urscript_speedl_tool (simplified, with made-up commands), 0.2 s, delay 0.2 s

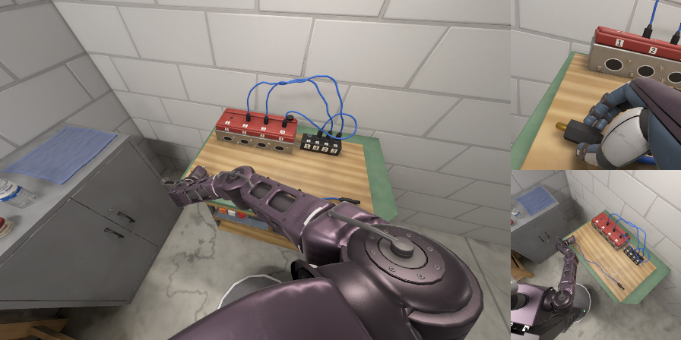R -260 611 446, -32 82 48, 53 -26 81, 19, tips 13 23 104, 20 53 105, 5 57 105, -8 34 55, -18 32 50. Base. Head -25 52. Camera 645, 0 79 61, 100 0 0

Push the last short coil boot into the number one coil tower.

speedl(in_tool([0.019, 0.011, -0.031, 0.00, 0.00, 0.00]), a=5)
rq_move(253)
set_thumb([0.000, 0.012, -0.012])
set_index([-0.002, -0.006, -0.006])
set_middle([0.001, -0.004, -0.003])
set_ring([0.000, 0.000, 0.000])
set_little([0.005, 0.000, 0.000])
set_base([0.000, 0.000, 0.00])
set_head([0.00, 0.00])
